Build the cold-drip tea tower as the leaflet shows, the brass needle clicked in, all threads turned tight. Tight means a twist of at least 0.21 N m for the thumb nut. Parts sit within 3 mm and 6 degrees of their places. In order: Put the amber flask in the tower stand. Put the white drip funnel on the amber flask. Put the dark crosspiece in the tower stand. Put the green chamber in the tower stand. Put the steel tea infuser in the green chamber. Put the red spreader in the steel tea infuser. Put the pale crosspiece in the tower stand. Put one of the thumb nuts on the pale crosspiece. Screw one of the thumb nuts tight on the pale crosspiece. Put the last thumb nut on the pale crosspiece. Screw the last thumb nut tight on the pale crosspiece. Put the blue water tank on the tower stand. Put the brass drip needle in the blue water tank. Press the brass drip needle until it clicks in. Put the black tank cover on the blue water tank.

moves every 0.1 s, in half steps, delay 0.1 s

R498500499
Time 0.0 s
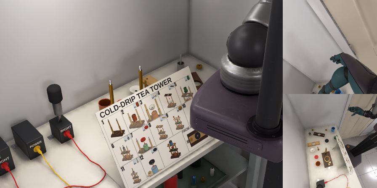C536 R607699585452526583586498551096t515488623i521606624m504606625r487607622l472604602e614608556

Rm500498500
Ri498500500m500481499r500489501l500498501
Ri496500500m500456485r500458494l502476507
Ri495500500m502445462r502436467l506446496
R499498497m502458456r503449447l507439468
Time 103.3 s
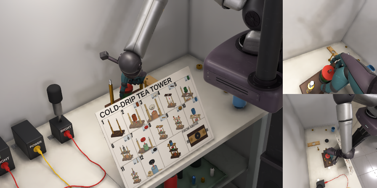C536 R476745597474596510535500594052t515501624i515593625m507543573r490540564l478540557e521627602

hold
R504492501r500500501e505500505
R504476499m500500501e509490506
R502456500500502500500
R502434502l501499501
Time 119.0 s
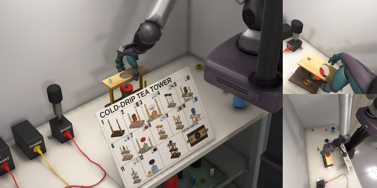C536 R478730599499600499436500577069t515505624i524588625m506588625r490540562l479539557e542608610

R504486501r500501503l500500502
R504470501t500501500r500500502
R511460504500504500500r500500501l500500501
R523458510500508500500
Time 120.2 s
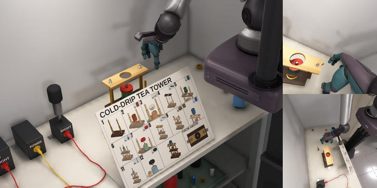C536 R505727613499600500464500593067t515506624i524588625m506588625r490540566l478539559e559601614

R628566558500546500500e557556545
R626570558500546500500e559564545
R624572557500546498500e560564541
R622574555500546498500
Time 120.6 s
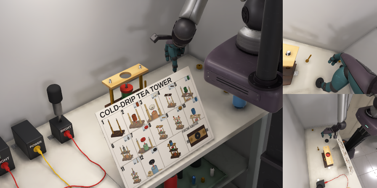C536 R525738623499600500488500599067t515506624i524588625m506588625r490540566l478539559e569610621

R622574555500546498500
R622576555500546500500
R622574555500544500500e567564522
R622576555500544500500e570564519
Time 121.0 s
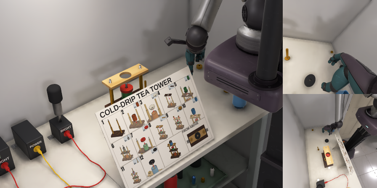C536 R544750632499600500513500599067t515506624i524588625m506588625r490540566l478539559e578620626

R622576555500544498500e568564515
R622578555500546498500
R618578554500546498500
R616578554500544500500
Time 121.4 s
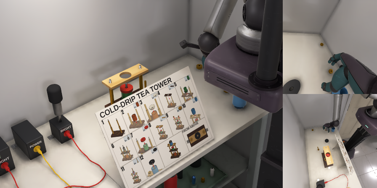C536 R563762641499600500537500593067t515506624i524588625m506588625r490540566l478539559e589630628

R605576548500540500500e548562503
R594574542502534500500e547562500
R570568529502526498500e533564500
R549560521500518498500
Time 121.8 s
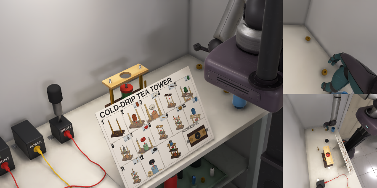C536 R578774648499600500555500584067t515506624i524588625m506588625r490540566l478539559e596640628

R526544511
hold
R504510499
R502502498
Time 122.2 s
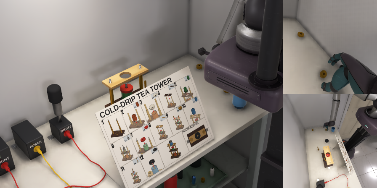C536 R582780650500600500558500581067t515506624i524588625m506588625r490540566l478539559e597645628

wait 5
R498498498
hold
hold
hold
R499510496t500509500i499492500m500492500
R499522496t500513500i499488500m500488500
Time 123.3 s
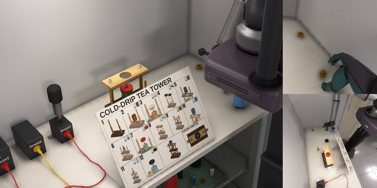C536 R582780650500600500558500581067t515506624i524588625m506588625r490540566l478539559e597646628

R499536496t500512500i500488500m500488500
R499542496t500503500i500499500m500499500
R500538498t500503500i500499500m500499500r500501498l500501498
R500532498t500499500i500499500m500499500r500500501l501500500
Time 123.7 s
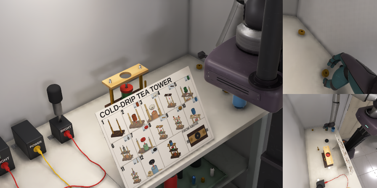C536 R581785649500600500558500581045t515517624i524577626m506578625r490540566l478539559e596652628

R500520498t500502500i500495500m500496500r500500499l501500499
Ri500497500r500500501l500500501
R500504498t500505500r500500499
Rt500501500r500500501l500500501
